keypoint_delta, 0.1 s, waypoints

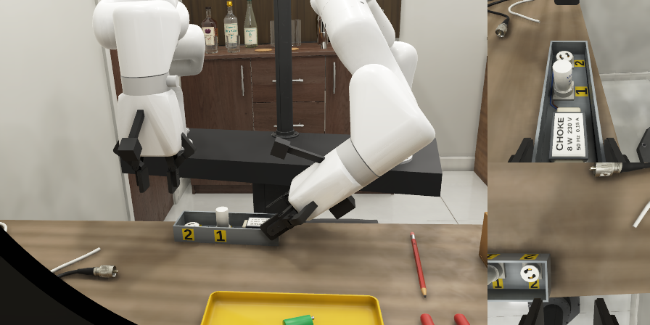R -162 296 752, 0 100 0, -99 0 17, 44. L 38 365 719, -77 62 14, 18 0 98, 60. Camera 1203, -2 34 94, 100 5 0

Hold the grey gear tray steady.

R500500500 L463501508497500483503500522
